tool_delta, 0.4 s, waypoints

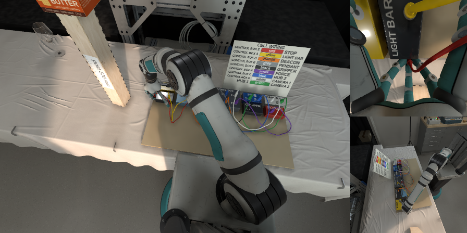R -121 816 578, 3 100 -1, -89 3 -45, 86, tips 0 -118 127, 112 -37 129, 9 11 150, -11 16 147, -11 -3 148. Base. Camera 869, 0 88 47, 100 0 0

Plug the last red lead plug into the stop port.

R501500499500500500485t500500500i500500500m492489494r500499500l514503492 B500500500
